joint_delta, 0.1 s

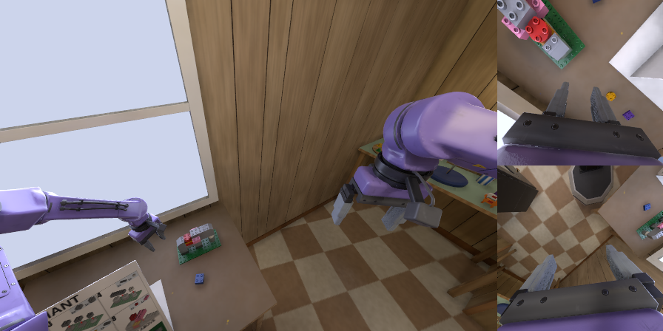R joints 153 54 60 118 -10 -118 96, 373 -201 488, 0 0 -100, 0 100 0, 94. L joints 137 52 -2 103 -45 -44 91, 427 431 126, -2 -7 -100, -94 33 -1, 43. Torso joints 825. Base. Camera 136 11 794, 78 10 -61, 13 -99 0

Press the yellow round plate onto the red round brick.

R501500500500501499500500 L589585374532361523312500 B500500500
